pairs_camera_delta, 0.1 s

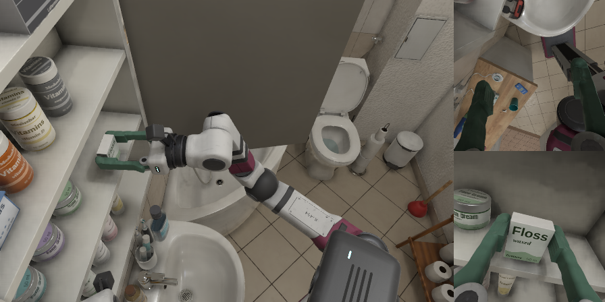R -231 -3 598, -100 -2 7, 6 -79 61, 48. L -169 339 533, -5 60 80, 76 -50 42, 100. Camera 2070, 5 -60 -80

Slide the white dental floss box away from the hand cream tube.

R: position x=-4 y=-6 z=+4 rotation rx=+0.0 ry=+0.5 rz=+0.6 grip=-5 | L: position x=+0 y=+0 z=+0
